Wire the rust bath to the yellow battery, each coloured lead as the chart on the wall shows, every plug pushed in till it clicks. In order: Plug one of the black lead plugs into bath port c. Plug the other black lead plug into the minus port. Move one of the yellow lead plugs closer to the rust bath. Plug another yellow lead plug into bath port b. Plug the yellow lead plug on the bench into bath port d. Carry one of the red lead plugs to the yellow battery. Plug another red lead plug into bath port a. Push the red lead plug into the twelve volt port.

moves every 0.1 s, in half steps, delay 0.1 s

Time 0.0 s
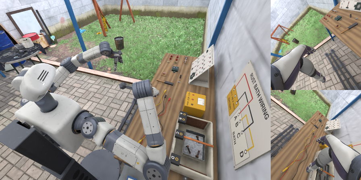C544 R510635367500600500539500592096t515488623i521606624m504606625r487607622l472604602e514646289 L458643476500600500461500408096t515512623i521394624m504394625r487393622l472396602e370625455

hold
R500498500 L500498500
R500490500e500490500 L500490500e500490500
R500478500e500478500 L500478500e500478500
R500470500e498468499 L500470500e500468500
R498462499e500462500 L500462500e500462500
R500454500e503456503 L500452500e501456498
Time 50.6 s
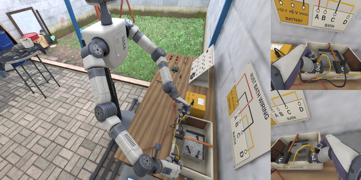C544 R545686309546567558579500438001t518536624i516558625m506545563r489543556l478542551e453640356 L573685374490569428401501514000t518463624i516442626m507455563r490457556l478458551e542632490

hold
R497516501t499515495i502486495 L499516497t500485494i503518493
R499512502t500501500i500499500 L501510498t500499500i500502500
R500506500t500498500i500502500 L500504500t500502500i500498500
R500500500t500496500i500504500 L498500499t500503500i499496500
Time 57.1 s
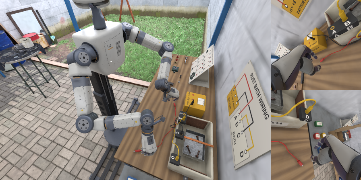C544 R505691324466594503532515406015t515526624i515567625m507543574r490541566l478539560e431647346 L562690417499595531400498505014t515474624i515432625m506456574r490459566l478460559e553618481

R479530522484512530500 L517532528533498497500e487506465
R479528522485512529500 L515530527531498497500e487506467
R482524519486510525500 L515526523527500497500e486508474
R492518516487506518500e526528546 L511522521522500498500
R488518515489506519500e521560598 L511520521522498498500
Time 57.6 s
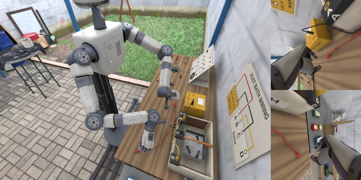C544 R499697329445583496520508402015t515526624i515567625m507543574r490541566l478539560e438650351 L566697425500583555400499503014t515474624i515432625m506456574r490459566l478460559e550620474

R478522518489510524500e520556606 L511522521522498498500
R477524517489510524500e520534582 L511522521522498498500
R485518511489506517500e516518549 L510516514516500497500
R491512507494502511500e509508527 L505510508511500500500
Re504504512
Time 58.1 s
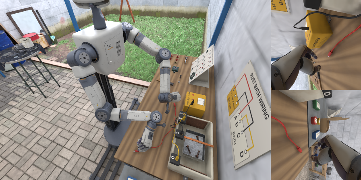C544 R495702333429570493511501401015t515526624i515567625m507543574r490541566l478539560e444661373 L570702431501570571400500501014t515474624i515432625m506456574r490459566l478460559e546624468

R500502500
hold
L500500500
R500502500 L503504499
R498512499 L505512498
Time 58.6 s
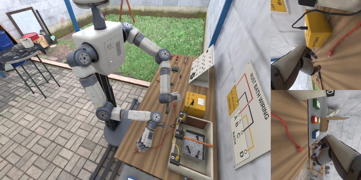C544 R494703334429570492511500401015t515526624i515567625m507543574r490541566l478539560e444661373 L570703431501570572400500501014t515474624i515432625m506456574r490459566l478460559e546624467

R498524499500498500500 L510524495
R497538501500496500500 L516538491500502500500
R497548501500494500500 L523548489
R498550499 L521552489
R498546499500496500500 L519546490
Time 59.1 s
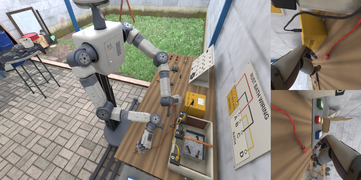C544 R494712334429569490514501401015t515526624i515567625m507543574r490541566l478539560e444662376 L574712429501569572400499502014t515474624i515432625m506456574r490459566l478460559e539630461

R498536499 L511536493
R499526502t500505500i500496500 L503526499499502497500t500495500i500505500
R500518500 L499518502
R500512500t500505500 L500514500i500505500
R500506500t500504500i500496500 Lt500496500i500505500
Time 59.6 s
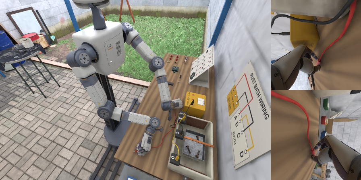C544 R493720333429569489516501401009t515530624i515564625m507543574r490541566l478539560e445662377 L576720428502569572400500502009t515470624i515436625m506456574r490459566l478460559e532634457

Rt500504500i500496500 Lt500496500i500505500
Rt500504500i500496500 Li500505500
Rt500505500i500495500 Lt500496500i501506500
Rt500505500 Lt500499499i500503499
Rt500502499i500498499 Lt501494498i501507497m500500499r500500499
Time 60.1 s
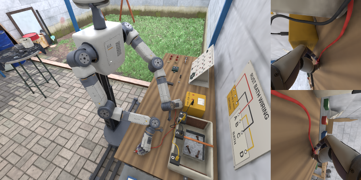C544 R494720333429569489516500401003t515534625i515561626m507543574r490541566l478539560e445662377 L576720428502569572400501503003t515467625i515441626m506456574r490459566l478460559e532634457

Rt501507497i501493497m500500499r500500499l501500499 L499502502t501488496i502512495m500500497r500500497l501500498
Rt501512495i502488495m500500497r500500497l501500497 Lt501490497i501510497
Rt501507498i501492498 Lt501494499i501505499m500500497r500500497l501500497
Rt501505499i501495499m500500497r500500497 Lm500500497r500500497
Rm500500497r500500497l501500498 Lt501493498i501507498m500500497r500500497l500500498
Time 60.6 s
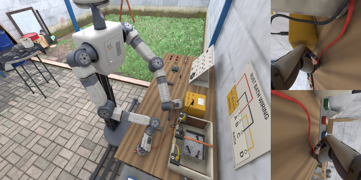C544 R493720333429569489516500401001t515536624i516559625m507544572r490541564l479539557e445662377 L576720428502569572400501503002t515466624i516442625m506456572r490459563l479460557e532634457

Rm500500497l501501498 Lt501491497i501509497m500500497r500500497l500500498
Rt501507498i501494498m500500497r500500497l500501498 L500500500t501488496i502512496m500500497r500500497l500500498
R502492501500500496500m500500497l500501498 L496494500497500501500t501492498i501508497m500500497l500499498
R503482503499500491500m500500497r500501497l500500498 L489484500493500502500t501494498i501507497m500500497r500499497l500499498e530490535
R507466509499502485500m500500497l500501498 L485468505484500503500m500500497l500499498
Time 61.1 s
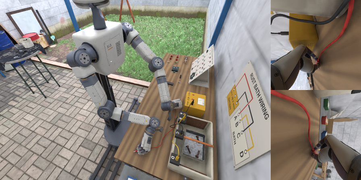C544 R494719334430571489516500401002t515535624i516559625m507544567r490541560l479540554e444662377 L575720428502571571400500503002t515466624i516442625m507456567r490460559l479460553e535633461

R513454518500504477500 L481454510476502502500t501493498i501507498
R524446526500506470500 L487450518471502502500t501491498i501508498m500499498r499499499l500499499
R537444533501506468500t501508498i501493498m500501499r500501498l500501499 L495450524466500504500t501489497i502510497l500499499
R551446536502506467500t501507498 L505454527466500504500t501488496i502512496r500499499
R556452538500506466500e513500516 L513460528466502504500t501486495i502514495m500500499r500499499
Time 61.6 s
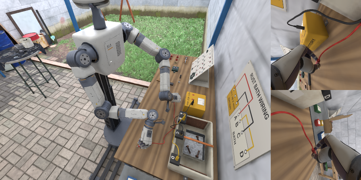C544 R501706340450586492511497401002t515535624i516559625m507544564r490542557l478541552e440664380 L572708432501586550400499504002t515466624i516442625m507455563r490458557l478458551e551625485

R559454541500504466500 L518462530464502504500t501485495i502515494
R559452541500504466500 L516462532464500504500t502484495i503516494
R557452541500506466500 L514464531466500504500t501490497i502511496
R557454541502506467500 L516464532466502504500t501494498i501507498e505470589
R559454541500506466500 L518462532465502502500e500466592
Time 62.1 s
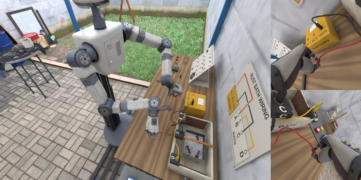C544 R519694351481598494504495400002t515535624i516560625m507545564r490542556l478542551e446664387 L576698439499598519400497506002t515465624i516442625m507455563r490457556l478458551e555617511

R559454541500506466500 L517462530465502502500
R557454541501504464500e521494512 L516464532466502504500i501507498m500500501
R557454541501504464500e520492493 L516466532464502504500t500492498
R557456541500506466500e522490482 L517466530464502504500t500493498
R557458541500506466500e524490494 L517466530466502504500
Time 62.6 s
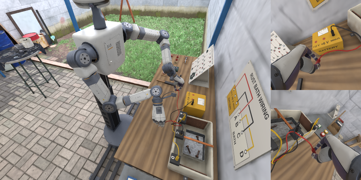C544 R536681363514599494498494400002t515535624i516560625m507545564r490542556l478542551e452662388 L580688446496599487400498509002t515466624i516442626m507455563r490457556l478458551e551609535

R555466540502504467500e520490497 L527474525464502504500
R555474542503504465500e516492497 L540482519464502504500t501492498i501508497
R552490539501506464500e509494493 L557494508465500502500t501491497i502510496
R551504536501506464500e506496496 L572506501465500502500t501492498i501508497m500500499
R548512533500504466500t500508498e505498493 L581514496464502504500t501490497i501509497
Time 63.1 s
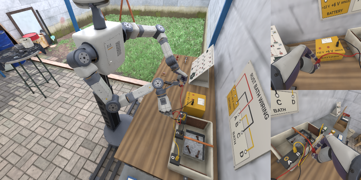C544 R552674374545589493491497400002t516535624i516560625m507545564r490542556l478542551e456660388 L591682449493589455401498512002t515466624i516442625m507455564r490457556l478458551e546606546

R547516535500504466500t500507498e505498498 L586516492464502504500t502488497i502511497
R542516531501504468500e508496496 L579516493470502501500t502487496i502512496
R536514529502504473500e508494495 L569514494474500501500t502485495i503514495
R525510520501502481500e507496498 L549510495480500501500t502484494i503516493
R515506512500500487500 L529506496489500500500
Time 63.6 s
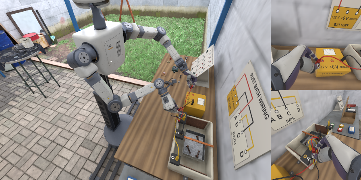C544 R565677382568573491486500401002t515535624i516560625m507545564r490542556l478542551e458659387 L611686447490573432401499514001t515465624i517442625m507455563r490457556l478458551e549609539

L513502499496500500500
L504500500498498499500t501489497i500510497
Lt501493498i499506498
R500500500
Lt502493498m500500501
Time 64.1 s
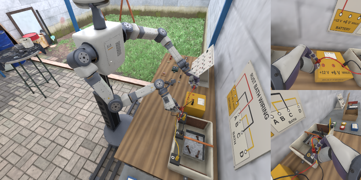C544 R566677383571570491486501401002t515535624i516560625m507545564r490542556l478542551e458659387 L614686446490570430401500514002t515466624i516442625m507455563r490457556l478458551e549610538

hold
hold
hold
Lt500497499i501503499r500500501l501500501
Lt499498499i500503499
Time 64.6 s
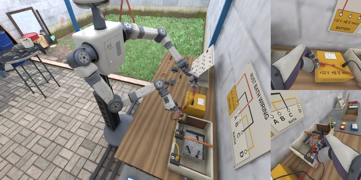C544 R566677383571570491486501401002t515535624i516560625m507545564r490542556l478542551e458659387 L614686446490570430401500513000t516460623i517447624m507455563r490457556l478458551e549610538

Lt499501502i500499502m499501511r500502510l501503508
Lt499501502
Lt499500502i500500502
Lt499496500i500503500m500500503l500500502
Lt500498499i500503499
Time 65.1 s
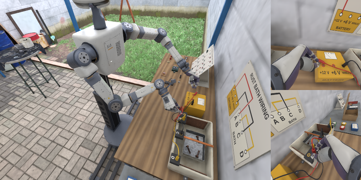C544 R566677383571570491486501401002t515535624i516560625m507545564r490542556l478542551e458659387 L614686447490570430401500513000t515461625i517446626m506456574r490460566l479461559e549610538

Lt501490497i502510497m500500498r500500499l500500499
Lt501488495i502513495m500500497r500500497l501500497
Lt501495499i501505499m500500497
Lm500500497r500500497l501500497
Lt501496499m500500497r500500497
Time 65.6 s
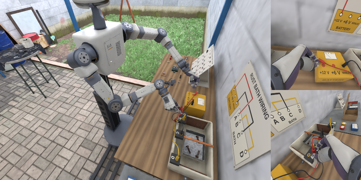C544 R566677383571570491486501401002t515535624i516560625m507545564r490542556l478542551e458659387 L614686446490570430401500513000t515459624i517448626m506456571r490460563l479461557e549610538

Lm500500497l500499498
Lr500499498
hold
hold
R506502500
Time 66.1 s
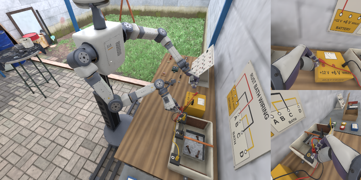C544 R566677383571570491486501401002t515535624i516560625m507545564r490542556l478542551e458659387 L614686446490570430401500513000t515459624i517448626m506456568r490459560l479460554e549610538

R511504498e515490493
Re512492490 Lt500496498i500504498
R503500497
R500500500 Li501503499
Lt501496499i501500500m500500501r500500501l500500501
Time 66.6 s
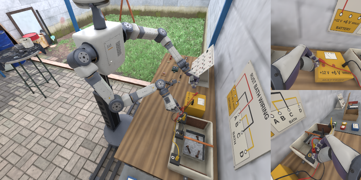C544 R568678383571570491486501401002t515535624i516560625m507545564r490542556l478542551e460658386 L614686446490570430401500513000t514461624i517451625m506456568r490459560l479460554e549610538

Lt501495499m500500502r500500502l500500502
hold
Lt500496499m500500502
Li500499500r500500501l500501501
Lm500500502r500501502l500501501
Ll500500502
hold
Lt500497499
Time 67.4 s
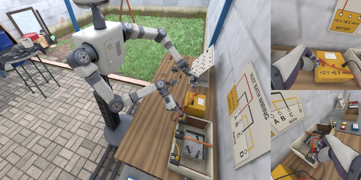C544 R568678383571570491486501401002t515535624i516560625m507545564r490542556l478542551e460658386 L614686447490570430401500513000t515461625i518450625m506456572r490460564l478460558e549610538

Li500499500
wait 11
R503500499
R509502499
R518504498499500502500e522486491
R531508497500500504500e536474484
R536510494500500506500e542470484
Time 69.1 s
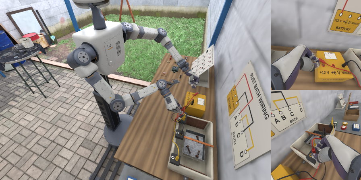C544 R572679382569571491486501401002t515535624i516560625m507545564r490542556l478542551e464655384 L614686447490570430401500513000t515461624i518450625m506456572r490460564l478460558e549610538

R527510497i501492497e532478489
R513508499t500509497i502490496m500500499r500501500e516486491
R504510500t499506498i501493498e508490490 Li500498500
R500510500e506492489
R498510499t500507498e504496491
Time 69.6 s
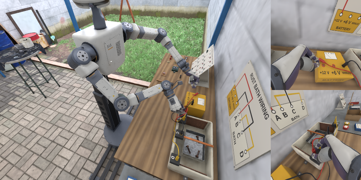C544 R575682382568572491486500401002t515535624i516559625m507545563r490543557l478542551e469651382 L614686447490570430401500513000t515461624i518450625m506456572r490460564l478460558e549610538

R500508500m500500501e504496491
R500506500501500503500
Ri501492498
Rt500509497i502490497
Rt500511496i502489496m500500499
